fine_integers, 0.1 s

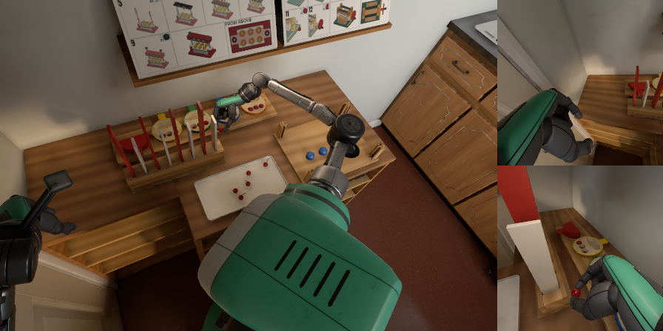R 487 -416 98, -15 56 -81, 97 24 -1, 4, tips 15 34 124, 16 61 125, 6 45 65, -10 42 57, -21 41 52. L 499 126 402, 0 -29 -96, -100 0 0, 23, tips 14 -20 124, 15 -73 125, 6 -43 74, -10 -40 66, -22 -39 59. Base. Camera 151 129 923, 18 -48 -86, -87 -49 9
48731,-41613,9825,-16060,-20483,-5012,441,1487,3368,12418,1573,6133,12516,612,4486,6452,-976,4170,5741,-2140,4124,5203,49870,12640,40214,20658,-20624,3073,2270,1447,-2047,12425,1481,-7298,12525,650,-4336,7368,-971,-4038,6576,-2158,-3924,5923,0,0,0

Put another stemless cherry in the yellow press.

54235,-40061,9358,-17308,-19747,-5324,0,1592,3988,12264,1646,5539,12359,607,4493,6453,-991,4117,5788,-2102,4061,5265,49869,12664,40219,20649,-20624,3072,2279,1456,-2026,12427,1478,-7302,12521,646,-4347,7390,-975,-3995,6528,-2140,-3933,5918,3,-7,1
